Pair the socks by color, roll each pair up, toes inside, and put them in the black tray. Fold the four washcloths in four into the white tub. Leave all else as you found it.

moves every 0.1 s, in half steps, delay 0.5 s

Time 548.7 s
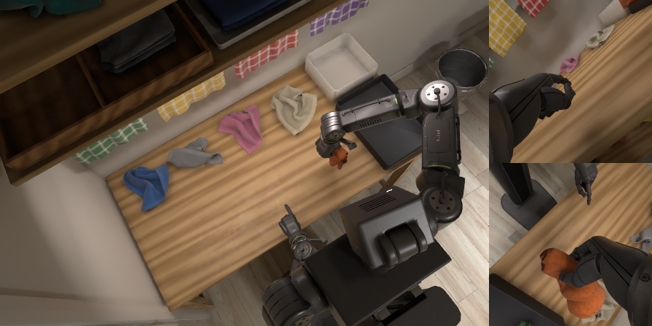C568 R554820390550580533432560457012t514523605i519549606m504547605r488544603l477543592e612742388 L510860336484593534540537416000t528435579i525407602m505466554r492468549l481468546e503809232

R580498536500504500500
R580502534500504498500
R578506534502504496500
R579510532502504496500
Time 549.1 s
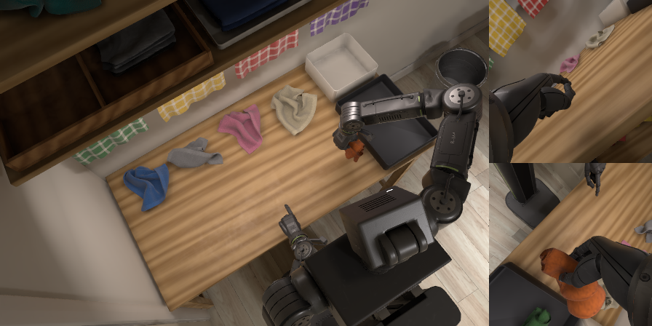C568 R568820397550581530431559458012t514523605i519549606m504547605r488543603l477543592e626741384 L510860336484593534540537416000t528435579i525407602m505466554r492468549l481468546e503809232

R577514532502504496500
R573516529502504496500
R565516528
R552514523502502498500
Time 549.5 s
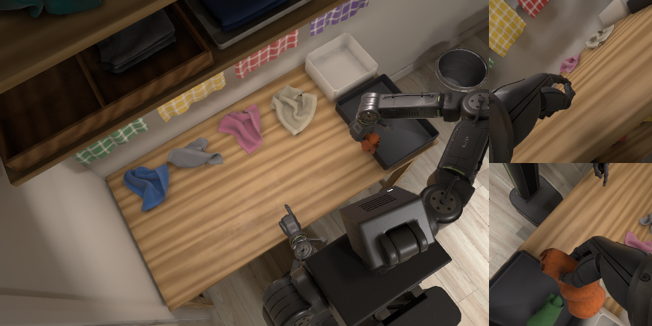C568 R583820404551581529430559459012t514523605i519549606m504547605r488543603l477543592e637740379 L510860336484593534540537416000t528435579i525407602m505466554r492468549l481468546e503809232

R538510515
R523504509
hold
hold
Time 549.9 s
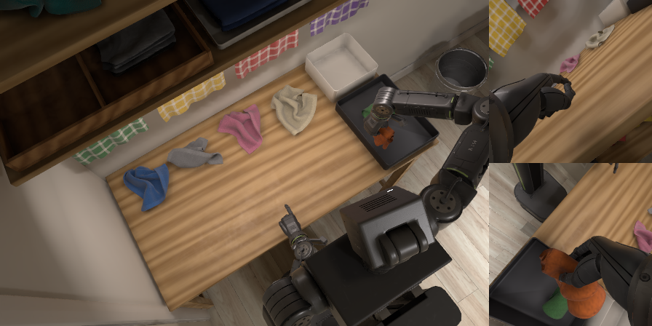C568 R596823410553580529430561462012t514523605i519549606m504547605r488543603l477543592e643741374 L510860336484593534540537416000t528435579i525407602m505466554r492468549l481468546e503809232

hold
hold
hold
R499498496
